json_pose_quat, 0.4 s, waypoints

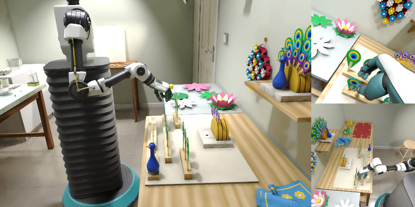R 413 -268 919, 14 21 -97, 97 -24 8, 16, tips 15 31 124, 24 62 126, 6 63 125, -10 40 66, -21 39 59. Base. Camera 128 -1397 1332, 19 92 -35, 97 -22 -4
{"arm": {"position": [0.413, -0.268, 0.919], "rotation": [0.043, -0.777, -0.616, -0.121], "gripper": 0.016, "thumb": [0.015, 0.031, 0.124], "index": [0.024, 0.062, 0.126], "middle": [0.006, 0.063, 0.125], "ring": [-0.010, 0.040, 0.066], "little": [-0.021, 0.039, 0.059]}, "base": [0.000, 0.000, 0.000]}

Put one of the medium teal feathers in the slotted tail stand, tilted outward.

{"arm": {"position": [0.418, -0.258, 0.895], "rotation": [0.046, -0.778, -0.615, -0.119], "gripper": 0.004, "thumb": [0.015, 0.035, 0.124], "index": [0.023, 0.053, 0.126], "middle": [0.006, 0.055, 0.125], "ring": [-0.010, 0.040, 0.065], "little": [-0.022, 0.039, 0.059]}}
